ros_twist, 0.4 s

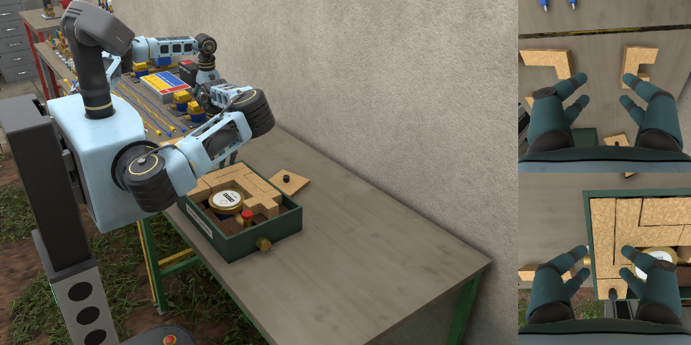R 401 102 931, 1 -1 -100, -1 -100 1, 44, tips 19 -31 131, 19 30 131, -19 30 131, -19 -31 131. L 547 444 959, 0 0 -100, 100 -6 0, 46, tips 19 31 131, 19 -31 131, -19 -31 131, -19 31 131. Base. Camera -166 -1022 1660, 45 72 -53, 84 -55 -3

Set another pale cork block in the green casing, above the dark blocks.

right_twist: {linear: {x: 0.001, y: -0.225, z: 0.014}, angular: {x: 0.00, y: 0.00, z: 0.00}}
right_gripper: {position: 0.045}
right_thumb: {thumb_x: 0.000, thumb_y: 0.000, thumb_z: 0.000}
right_index: {index_x: 0.000, index_y: 0.000, index_z: 0.000}
right_middle: {middle_x: 0.000, middle_y: 0.000, middle_z: 0.000}
right_ring: {ring_x: 0.000, ring_y: 0.000, ring_z: 0.000}
left_twist: {linear: {x: 0.134, y: -0.001, z: -0.134}, angular: {x: 0.79, y: -0.04, z: -0.01}}
left_gripper: {position: 0.046}
left_thumb: {thumb_x: 0.000, thumb_y: 0.000, thumb_z: 0.000}
left_index: {index_x: 0.000, index_y: 0.000, index_z: 0.000}
left_middle: {middle_x: 0.000, middle_y: 0.000, middle_z: 0.000}
left_ring: {ring_x: 0.000, ring_y: 0.000, ring_z: 0.000}
cmd_vel: {linear: {x: 0.000, y: 0.000}, angular: {z: 0.000}}
